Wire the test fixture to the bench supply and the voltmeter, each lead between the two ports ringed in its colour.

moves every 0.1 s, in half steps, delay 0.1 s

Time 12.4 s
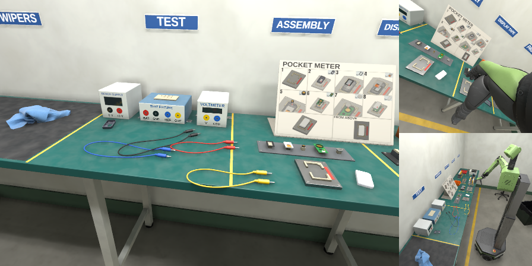C526 R626533322500600500528500596096t515488623i521606624m504606625r487607622e619426255

hold
Rm500498500
Ri498500500m500481499r500489501
Ri496500500m500456485r500458494
Ri495500500m502445462r502437467
Rm502459456r503450447
Ri498500500m502483469r502478457
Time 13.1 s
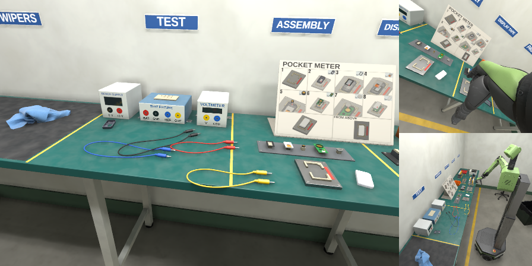C526 R626533322500600500528500596073t515488623i516605624m505548591r489543590e619426255

Rr501496480
Rm500499494r500499493
Rm500500496r500500495
Rm500500497 B500500502
B500500507
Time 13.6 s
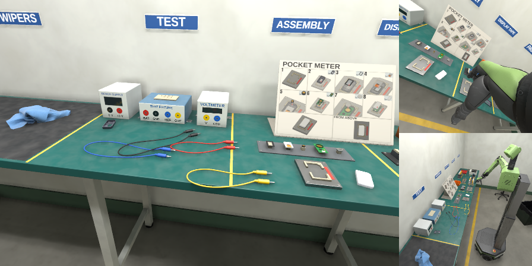C526 R626533322500600500528500596072t515488623i515605624m506544575r490540567e619426255

B500500515
B500500524
B500500532
R497498503 B500500539
B500500546
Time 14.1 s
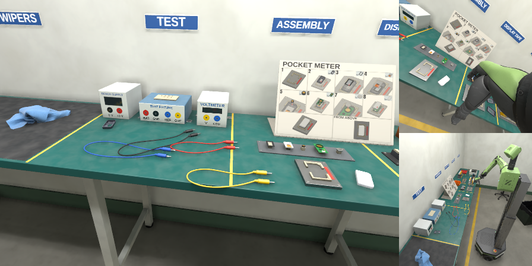C526 R620533332500600500521500598072t515488623i515605624m506544575r490540566e618426262

B500500553
B500500559
B500500565
B500500570
B500500575
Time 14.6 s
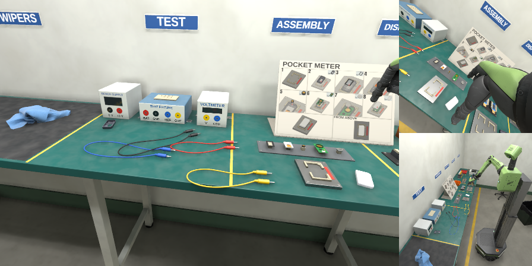C526 R597533360500600500498500600072t515488623i515605624m506544575r490540566e611426294

B500500578
R497498501 B500500582
B500500585
B500500588
B500500588
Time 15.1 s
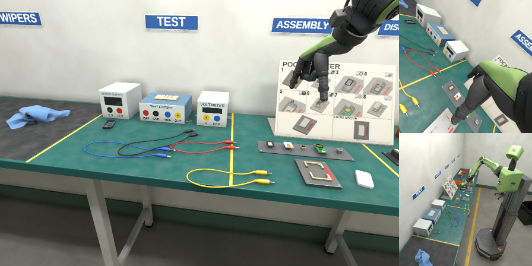C526 R560533387500600500469500595072t515488623i515605624m506544575r490540566e592426328

B500500589
B500500589
B500500589
B500500587
B500500585
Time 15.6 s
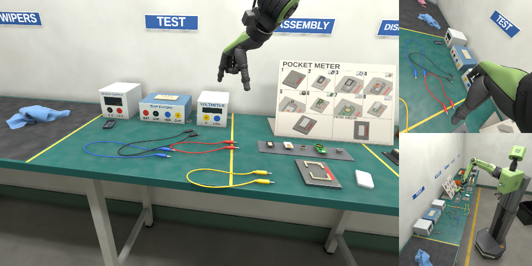C526 R519533402500600500444500583072t515488623i515605624m506544575r490540566e569426351

B500500582
B500500578
B500500573
B500500568
R502500500 B500500563
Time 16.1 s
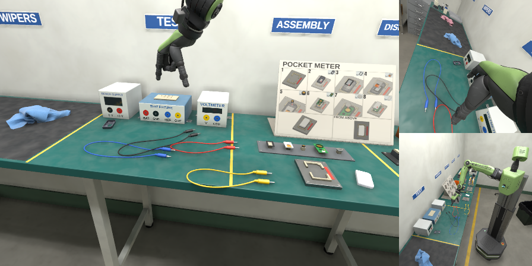C526 R471533404500600500422500562072t515488623i515605624m506544575r490540566e531426372

B500500557
B500500551
B500500544
B500500537
R502500500 B500500529
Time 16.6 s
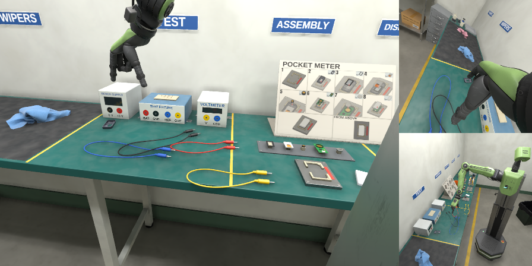C526 R445533398500600500412500547072t515488623i515605624m506544575r490540566e509426378

B500500521
B500500513
R502500500
B505500501
B513500499
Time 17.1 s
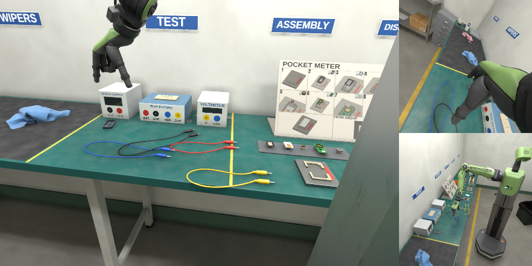C526 R439533396500600500410500544072t515488623i515605624m506544575r490540566e504426379

B524500499
B533500499
B542500500
B550500500
B557500500
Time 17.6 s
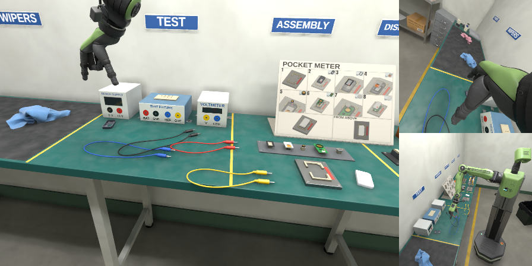C526 R423533404500600500410500544072t515488623i515605624m506544575r490540566e488426386

B563500499
B567500499
B571500499
B573500499
B573500499
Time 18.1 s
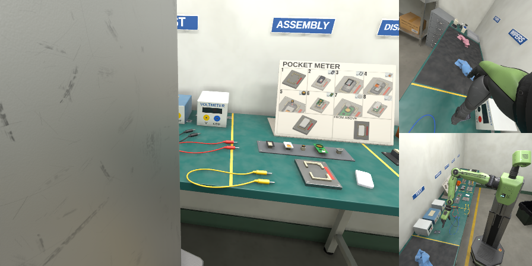C526 R395533418500600500410500544072t515488623i515605624m506544575r490540566e463426398

B572500500
B570500500
B567500500
B562500499
B556500499
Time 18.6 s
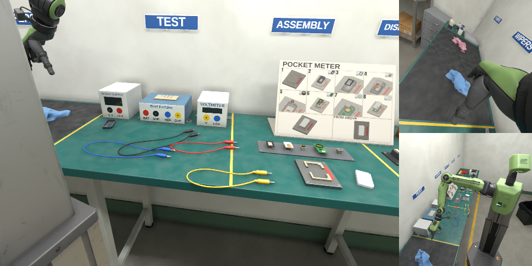C526 R363533434500600500410500544072t515488623i515605624m506544575r490540566e431426414

B548500499
B540500500
B531500500
B522500500
B512500500
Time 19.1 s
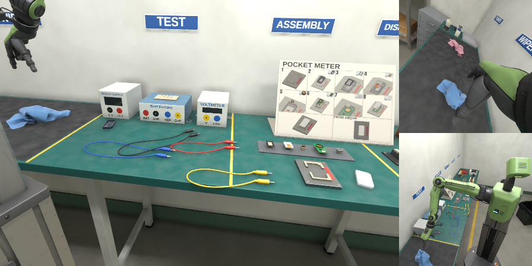C526 R343533444500600500410500544072t515488623i515605624m506544575r490540566e410426425

B504500497
B500500489
B499500477
B500500464
R502502502 B500500452
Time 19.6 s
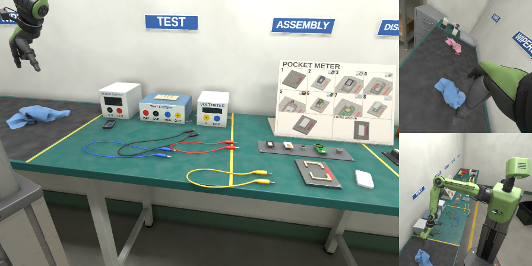C526 R351533447500600500413500549072t515488623i515605624m506544575r490540566e414426425

B500500442
B500500434
B500500427
B500500422
R500500500 B500500418
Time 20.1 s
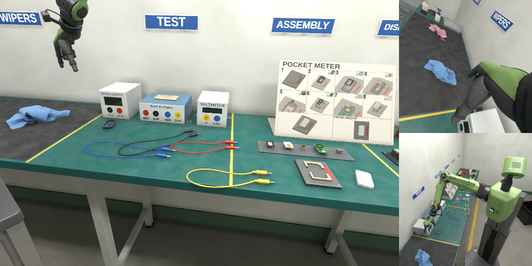C526 R383533452500600500425500566072t515488623i515605624m506544575r490540566e437426418

B500500418
B500500419
B500500421
B500500426
B500500433
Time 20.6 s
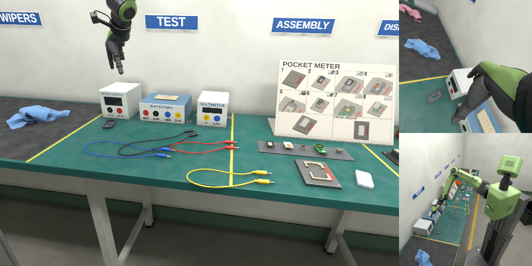C526 R432533447500600500449500586072t515488623i515605624m506544575r490540566e476427396

B500500443
B500500453
R496500501 B500500464
B500500475
B500500488
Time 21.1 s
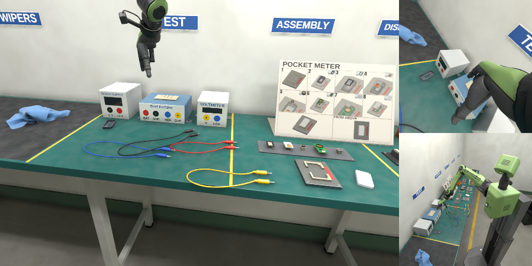C526 R454533439500600500463500593072t515488623i515605624m506544575r490540566e489426382

R496498501
hold
hold
hold
R502500499
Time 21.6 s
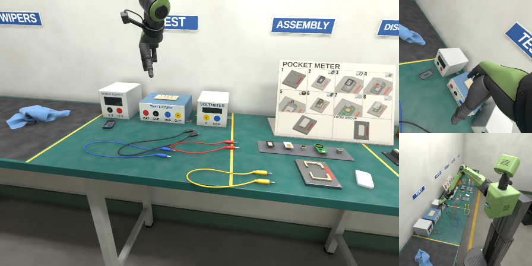C526 R455533438500600500464500593072t515488623i515605624m506544575r490540566e491426381

hold
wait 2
R500502500
R500512500e500514500
R500530500e500530500
R498546501e497542503
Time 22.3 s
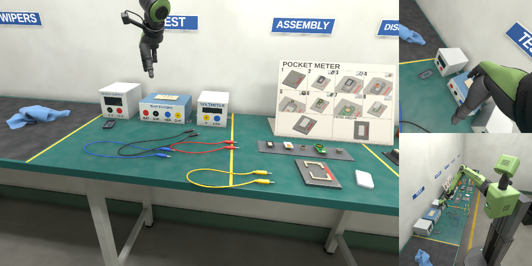C526 R455534438500600500464500593072t515488623i515605624m506544575r490540566e491427381

R498558501e495546507
R498560501e493544508
R498556501e497546503
R497552503e500546500
R497544503e503548495
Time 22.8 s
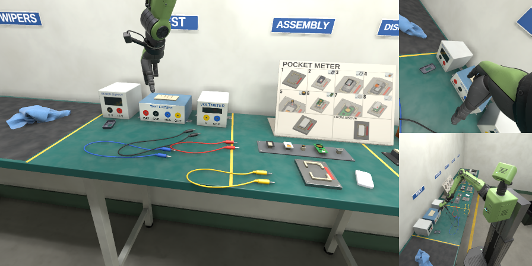C526 R455547438501600499464502593072t515488623i515605624m506544575r490540566e490439381

R497530503e505538493
hold
hold
hold
hold
